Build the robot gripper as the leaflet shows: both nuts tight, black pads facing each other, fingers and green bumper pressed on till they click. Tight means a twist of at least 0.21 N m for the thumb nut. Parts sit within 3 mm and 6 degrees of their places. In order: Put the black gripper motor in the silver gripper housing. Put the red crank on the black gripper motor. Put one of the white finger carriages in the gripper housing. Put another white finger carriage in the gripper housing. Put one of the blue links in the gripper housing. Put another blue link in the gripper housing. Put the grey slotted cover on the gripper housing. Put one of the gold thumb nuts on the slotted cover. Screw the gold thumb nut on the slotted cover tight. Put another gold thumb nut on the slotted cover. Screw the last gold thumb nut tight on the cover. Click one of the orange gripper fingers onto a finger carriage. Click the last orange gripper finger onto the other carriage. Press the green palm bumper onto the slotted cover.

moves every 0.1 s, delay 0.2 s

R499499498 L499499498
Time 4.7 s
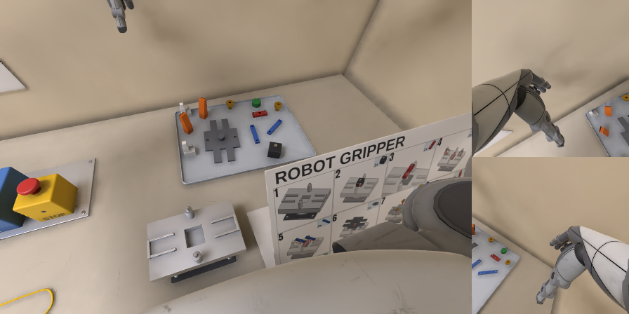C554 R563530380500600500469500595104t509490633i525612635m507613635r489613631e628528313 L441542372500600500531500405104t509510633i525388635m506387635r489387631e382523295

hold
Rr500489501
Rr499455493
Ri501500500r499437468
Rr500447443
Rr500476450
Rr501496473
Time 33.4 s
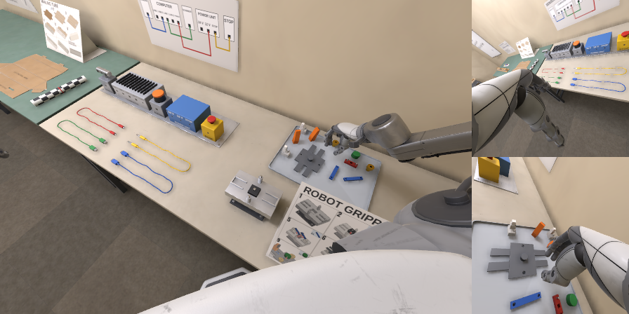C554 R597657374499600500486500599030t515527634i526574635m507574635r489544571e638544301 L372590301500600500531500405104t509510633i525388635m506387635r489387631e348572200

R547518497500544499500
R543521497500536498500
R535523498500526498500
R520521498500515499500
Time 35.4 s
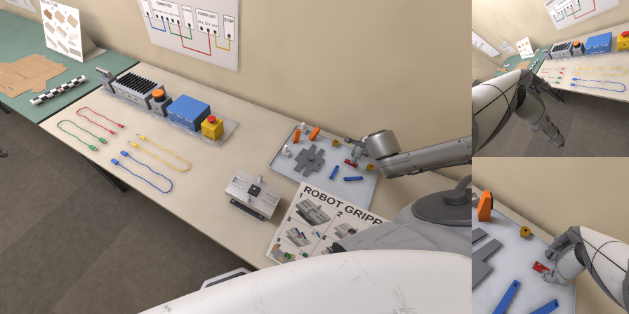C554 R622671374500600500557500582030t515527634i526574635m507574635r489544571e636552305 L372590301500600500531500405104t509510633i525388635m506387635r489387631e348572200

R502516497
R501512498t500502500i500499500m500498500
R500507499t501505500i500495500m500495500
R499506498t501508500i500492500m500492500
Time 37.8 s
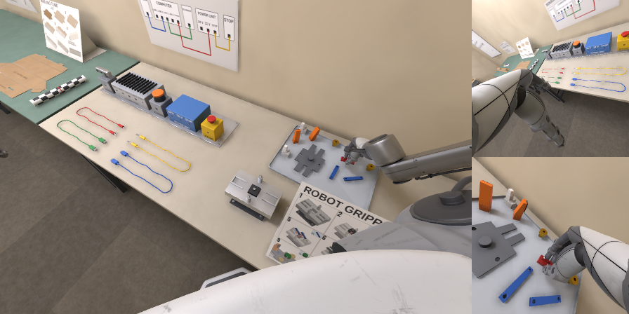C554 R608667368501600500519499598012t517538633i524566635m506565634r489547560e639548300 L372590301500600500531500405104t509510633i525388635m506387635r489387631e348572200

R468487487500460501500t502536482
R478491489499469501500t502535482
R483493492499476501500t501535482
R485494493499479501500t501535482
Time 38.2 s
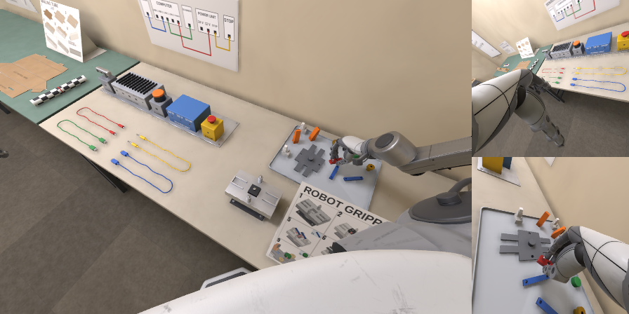C554 R595661363500600501464499593012t517538633i524566635m506565634r489547560e640545297 L372590301500600500531500405104t509510633i525388635m506387635r489387631e348572200

R484493493499478500500t501535483
R481491491499470500500t501535483
R475488490500462501500t501535483
R473488489500457501500t501535483
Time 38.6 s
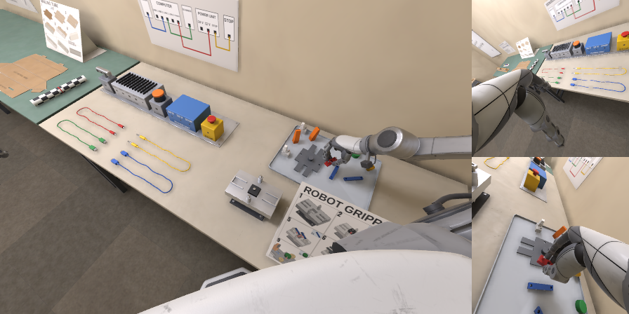C554 R588659360501600500433501575012t517538633i524566635m506565634r489547560e644554288 L372590301500600500531500405104t509510633i525388635m506387635r489387631e348572200

R471488489500455501500t500535483
R471489489499455500500t500535483
R471490489499455500500t500535483
R471490489499455500500t500535483
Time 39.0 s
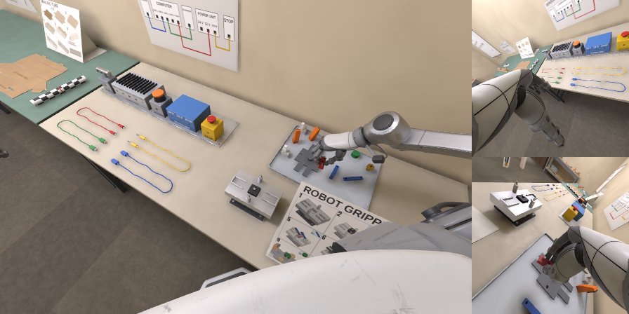C554 R576654355500600501402500521012t517538633i524566635m506565634r489547560e642565290 L372590301500600500531500405104t509510633i525388635m506387635r489387631e348572200

R471490488499455501500t500535483
R472490489499455500500t500535483
R471491489499455500500t499535483
R471492489499455500500t499535483
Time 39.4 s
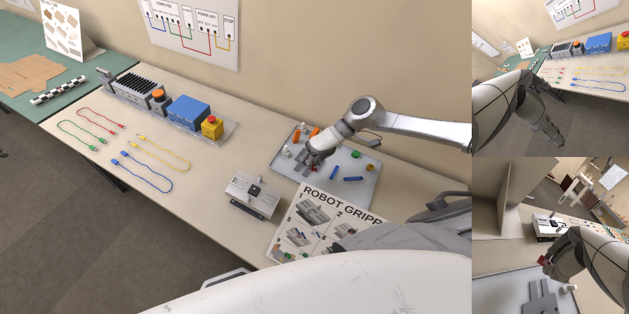C554 R565650351500600501410500457012t517538633i524566635m506565634r489547560e635572302 L372590301500600500531500405104t509510633i525388635m506387635r489387631e348572200

R470492489499455499500t499535483
R470492488500455499500t499535483
R469492488500455499500t499535483
R469493488499455499500t499535483
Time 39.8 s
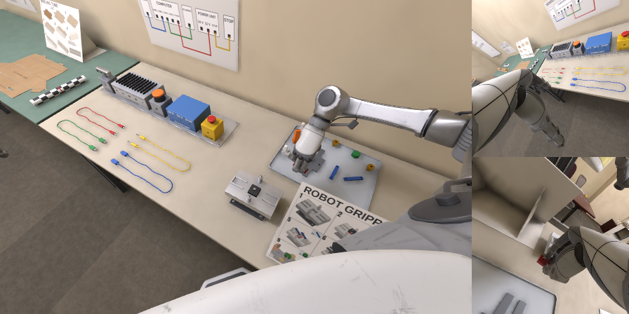C554 R553648346500600501454501411012t517538633i524566635m506565634r489547560e623578317 L372590301500600500531500405104t509510633i525388635m506387635r489387631e348572199

R467492487499455499500t498535483
R466492487500455499500t498535483i499480492e453497538
R464493486500454499500t498535483e449482542
R462494485500454499500t498535483e442471544
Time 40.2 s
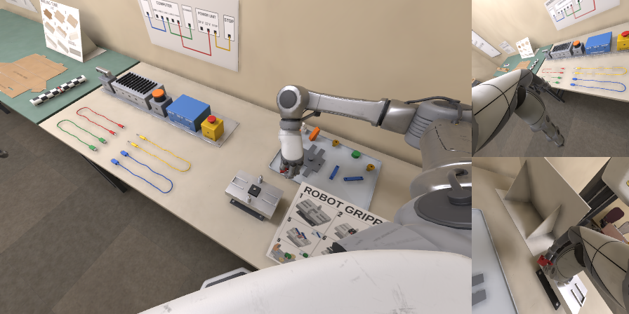C554 R540645341500600501518501402012t517538633i524566635m506565634r489547560e606580332 L372590301500600500531500405104t509510633i525388635m506387635r489387631e348572199

R460496484500456500500t498535483i497481493e435468541
R460502484500461500500t498535483i496482493e435478532
R464510485500467499500t498535483i496482493e438490522
R475519489499477500500t498534483e450497513
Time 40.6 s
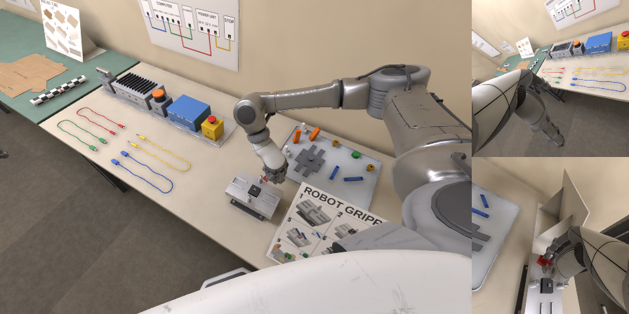C554 R523644335500600501573501431012t517538633i527566635m507566634r489547560e581569348 L372590301500600500531500405104t509510633i525388635m506387635r489387631e349572199

R486524494500488500500t497534483e469506505
R495523497500495501500t497534483
R500516498t497535483
R501508499t497535483i497481492
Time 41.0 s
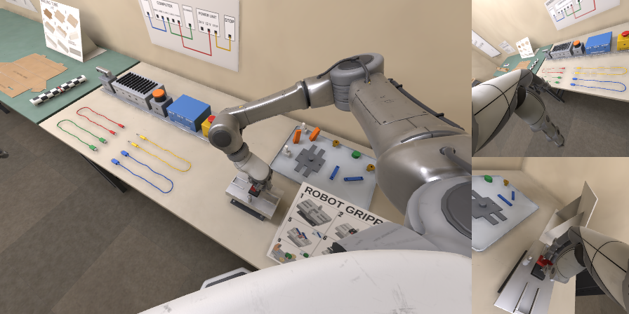C554 R516653332500600500586500450012t517538633i526566635m507565634r489547560e567571351 L372590301500600500531500405104t509510633i525388635m506387635r489387631e349572199

R501503499t497535483
Rt497535483
Rt497535483i496482493
Rt497535483
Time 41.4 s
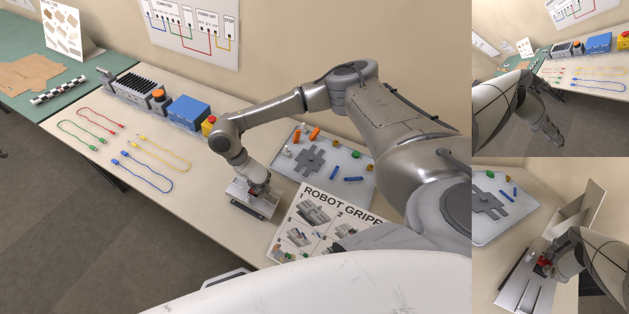C554 R515656332500600500586500450012t517538633i526565635m507565634r489547560e566572351 L372590301500600500531500405104t509510633i525388635m506387635r489387631e349572199

Rt497535483
Rt497535483i497481492
Rt497535483
R502500500t497535483
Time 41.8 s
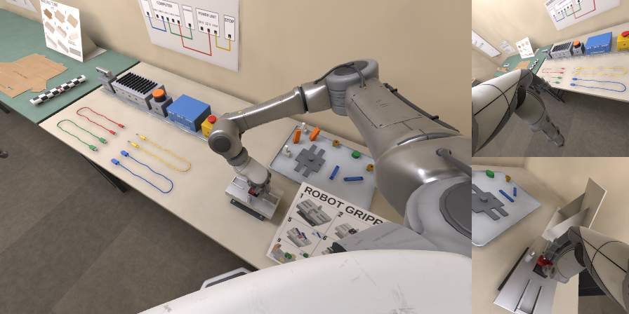C554 R515656332500600500586500450012t517538633i525566635m507565634r489547560e567572351 L372590301500600500531500405104t509510633i525388635m506387635r489387631e349572199

Rt497535483
Rt497535483
Rt496535483
Rt496535483
Rt496535483
R501500499500499499500t496535483
R500501499499496496500t496535483
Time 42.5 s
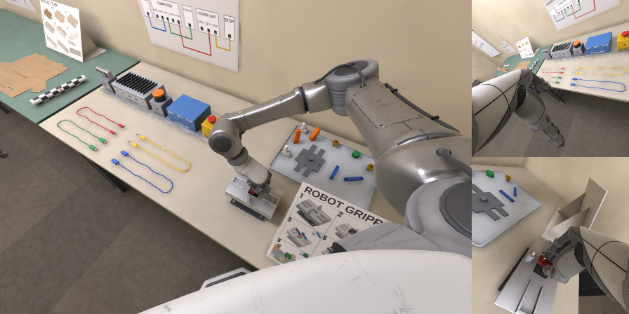C554 R516656332500600500586500450012t517538633i524566635m507565634r489547560e567572351 L372590301500600500531500405104t509510633i525388635m506387635r489387631e349572199

R500502499499496496500t496534483
R500504500500498498500t496534483
R501505500t496534483
R501505499t495535483
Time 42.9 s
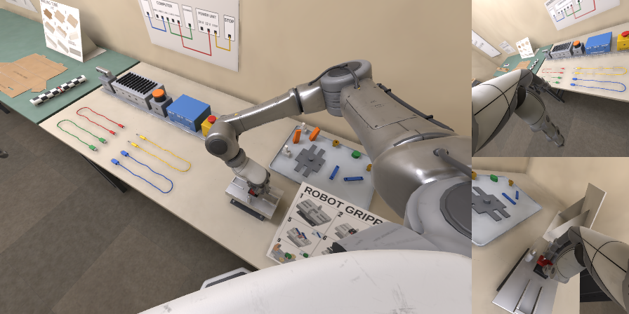C554 R516657332504600500588496453012t516538633i524566635m507565634r489547560e563573351 L372590301500600500531500405104t509510633i525388635m506387635r489387631e349572199

R501505499t495535483i498481492
R501503499t495535483
Rt495535483
Rt495535483
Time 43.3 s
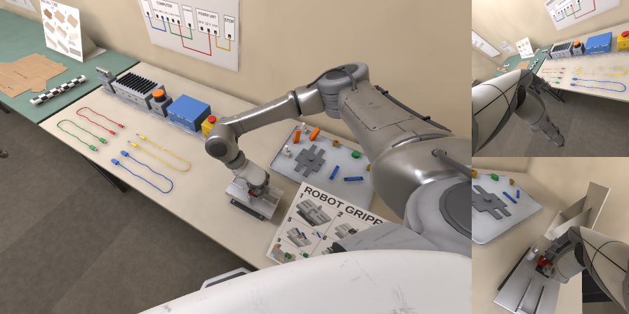C554 R515659332504600500588496453012t516538633i525566635m507565634r489547560e563574351 L372590301500600500531500405104t509510633i525388635m506387635r489387631e349572199

Rt495535483
Rt497526489i498486495m499486494
Rt498509497i499495498m500495498
Rt500499500i500501500m500501500
hold
Ri500501500m500501500
Rt500500499i500501500
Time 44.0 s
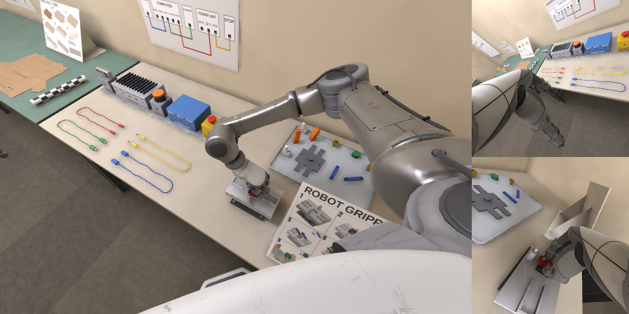C554 R516659332504600500588496453015t516535634i526567635m507566635r489547560e563574351 L372590301500600500531500405104t509510633i525388635m506387635r489387631e349572199

Rt500498500i500503500m500503500
Rt499497500i500504500m500504500
Ri500503500
Rt499497500i500501500m500501500r500498504
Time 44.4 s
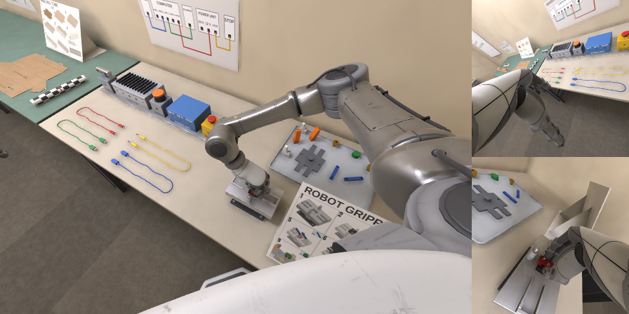C554 R516659332504600500588496453019t516534633i526569635m507569635r489547560e563574351 L372590301500600500531500405104t509510633i525388635m506387635r489387631e349572199

Rr500497507
Rr500497507
Rt500499500r500499506
Rt500499501m500501500r500500504
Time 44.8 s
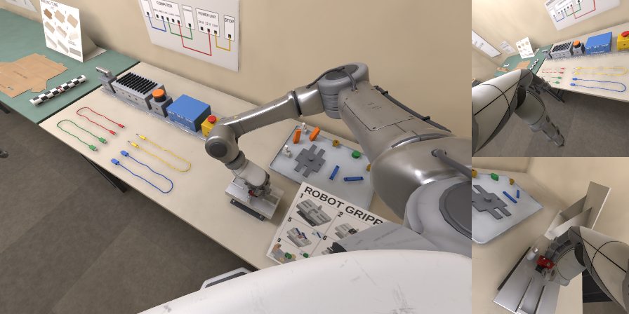C554 R516659332504600500588496453024t515531633i526571635m507571635r489544566e563574351 L372590301500600500531500405104t509510633i525388635m506387635r489387631e349572199

R501498499r500500503
R501491499
R502482500
R505474504500502500500
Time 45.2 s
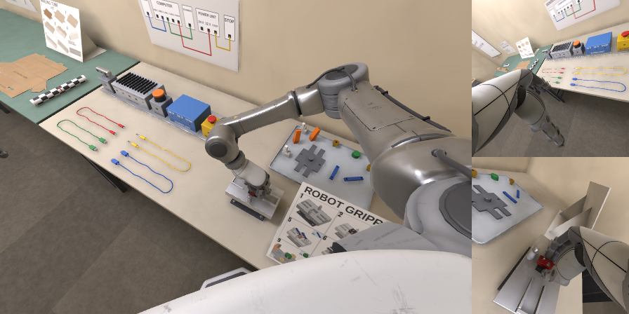C554 R515659332504600500588496453025t515530634i526571635m507571635r489544571e563574351 L372590301500600500531500405104t509510633i525388635m506387635r489387631e349572199

R509471510500505500500t500498500i500502500m500502500
R515476518500512501500t499495500i500506500m500505500
R521484527500519501500t499495500m500505501
R527492535500529501500
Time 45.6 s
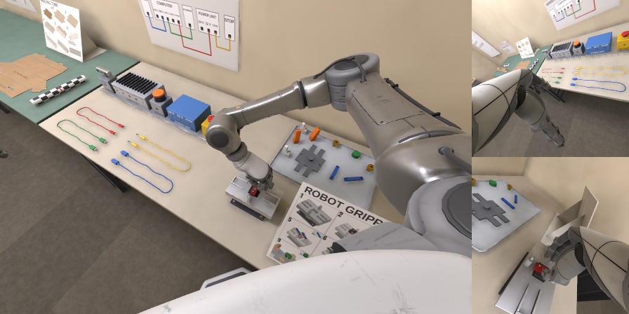C554 R518648335504600500586497449027t515529634i526572635m507573635r489544571e570566352 L372590301500600500531500405104t509510633i525388635m506387635r489387631e349572199

R531497540500537501500
R532501541501541501500t500499500m500501500
R531503539501542501500
R529505537501541501500
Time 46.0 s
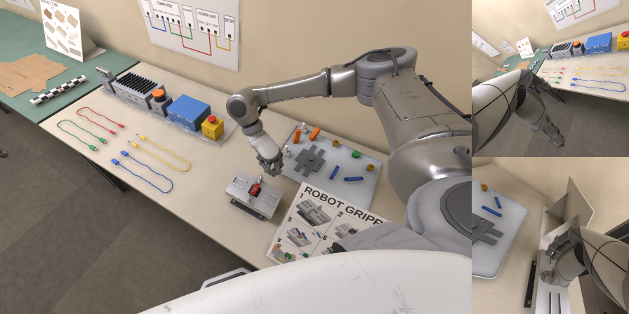C554 R528645350502600498555497416036t514525634i526577635m507577636r489544571e585564347 L372590301500600500531500405104t509510633i525388635m506387635r489387631e349572199

R529506537501541501500
R529508538502542500500
R531510540502541500500
R530514539502535501500
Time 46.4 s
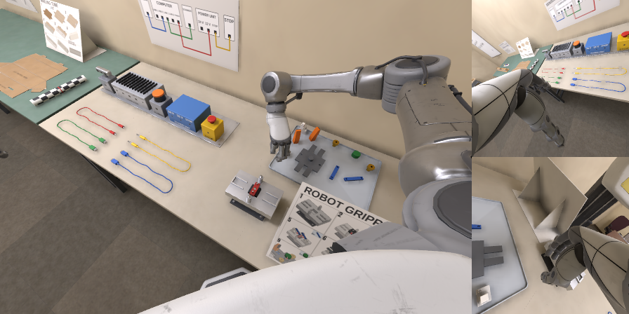C554 R540648366501600498496498400037t514524634i526577635m507578636r489544571e596567342 L372590301500600500531500405104t509510633i525388635m506387635r489387631e349572199

R527518535502528501500
R519523525502518500500
R511526515502510499500
R504522506
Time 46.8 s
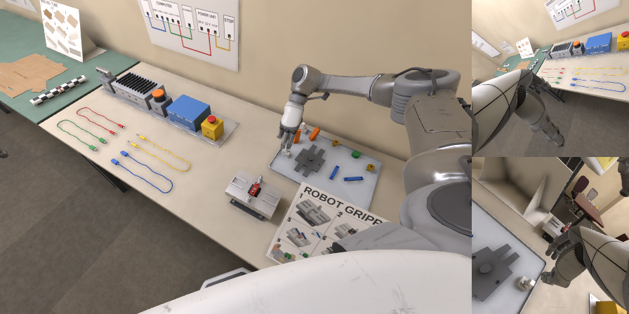C554 R552654382499600499451499413037t514524634i526577635m507578636r489544571e598573339 L372590301500600500531500405104t509510633i525388635m506387635r489387631e348572199

R501516500501501500500
R499509498
R500504499
R500501499
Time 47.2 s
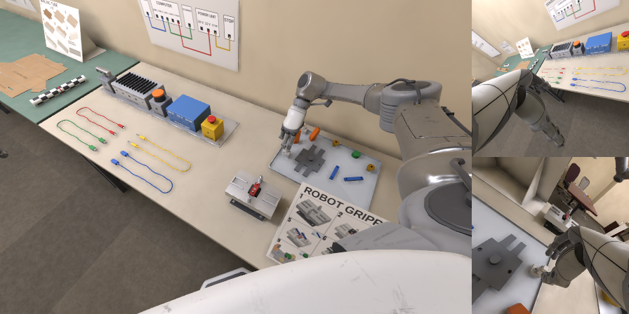C554 R554663385500600499446499416037t514524634i526577635m507578636r489544571e595578339 L372590301500600500531500405104t509510633i525388635m506387635r489387631e349572199

hold
hold
hold
hold
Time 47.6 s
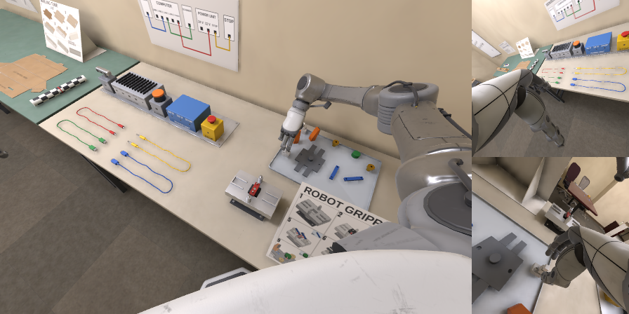C554 R554663385500600500446500416037t514524634i526577635m507578636r489544571e595578339 L372590301500600500531500405104t509510633i525388635m506387635r489387631e349572199

hold
R499499499
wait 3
R501507499
R501515499
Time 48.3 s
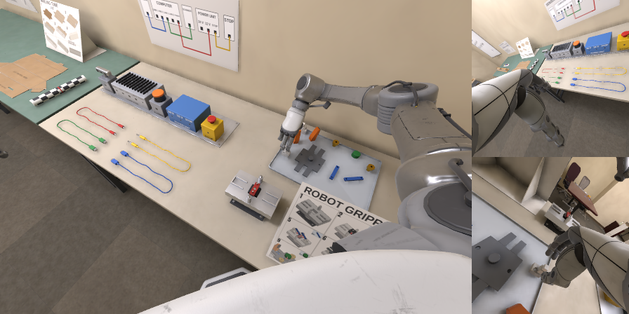C554 R553663385500600500446500416037t514524634i526577635m507578636r489544571e595578339 L372590301500600500531500405104t509510633i525388635m506387635r489387631e349572199

R500522499
R500524499
R500521499
R501514499t500502500i500499500m500498500
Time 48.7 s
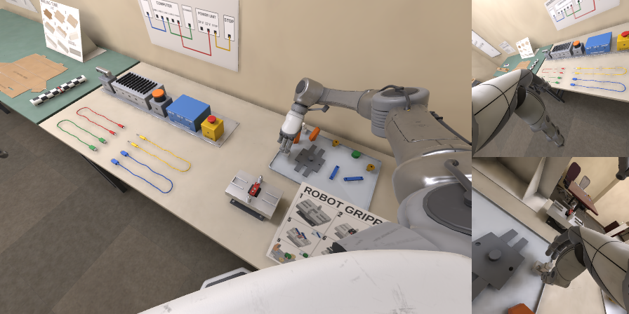C554 R553670385500600499446499416037t514524634i526577635m507578636r489544571e590584339 L372590301500600500531500405104t509510633i525388635m506387635r489387631e349572199

R501507499t501506500i500496500m500494500
R500503499t501509500i500492500m500491500
R500501499t502510500i500490500
Rt501504500i500496500m500494500
